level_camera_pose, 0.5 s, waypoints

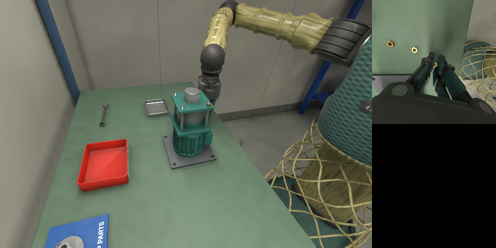R 103 423 626, 1 100 0, 100 -1 1, 8. Camera 1234, 3 61 79, 100 -5 0
R526606406501600500600499501008

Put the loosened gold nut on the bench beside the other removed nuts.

R526614406500600500600500492000
